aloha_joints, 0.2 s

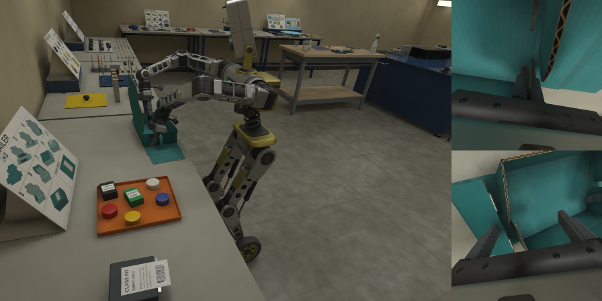R joints 96 55 -107 86 118 -68 20, 483 -244 74, -3 41 -91, -6 91 41, 105. L joints 103 3 -126 83 -90 53 -99, 506 -3 17, 30 -1 -96, 1 100 0, 2. Torso joints 406. Base. Camera 704 1223 708, -38 -78 -50, -92 39 9
[1.794, 0.060, -2.201, 1.456, -1.579, 0.926, -1.723, 0.02, 1.669, 0.958, -1.866, 1.504, 2.052, -1.190, 0.347, 0.96, 0.406, 0.000, 0.000, 0.000]

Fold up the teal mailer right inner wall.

[1.769, 0.060, -2.210, 1.447, -1.575, 0.917, -1.740, 0.04, 1.709, 1.000, -1.835, 1.464, 2.072, -1.289, 0.300, 0.95, 0.405, 0.000, 0.000, 0.000]
